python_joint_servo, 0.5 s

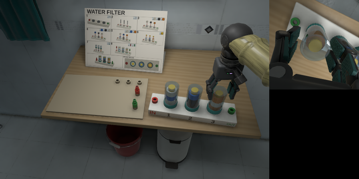R joints 111 58 72 97 -80 -90 -162, 762 -394 138, 0 -2 -100, -32 95 -2, 65. Torso joints 582. Base. Camera 159 -322 722, 63 29 -72, 36 -93 -6
arm.servo_j([1.946, 1.018, 1.256, 1.692, -1.398, -1.571, -2.826])
arm.gripper.move(0.065)
torso.move(0.582)
base.move(0.000, 0.000, 0.000)

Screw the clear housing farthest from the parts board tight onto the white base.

arm.servo_j([1.946, 1.020, 1.254, 1.693, -1.396, -1.569, -2.858])
arm.gripper.move(0.050)
